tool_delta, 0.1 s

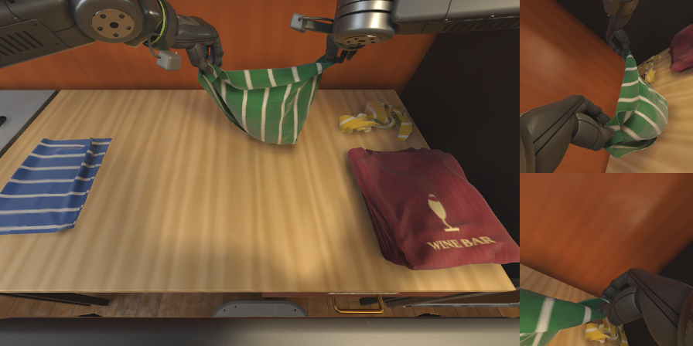R 144 226 451, 0 94 33, 31 -32 90, 0, tips 14 38 101, 18 49 105, 6 47 105, -11 43 102, -23 44 92. L -99 229 412, 1 95 30, -66 24 -71, 0, tips 15 -40 101, 18 -51 106, 2 -47 105, -11 -43 102, -24 -44 92. Base. Head 0 54. Camera 1328, 0 81 58, 100 0 0

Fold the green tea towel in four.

R507502471496502499501t504531478i498478489m498488494r500500500l500501500 L496502470502497488500t504469477i499526487m502512494r500499500 B500500500 E500500
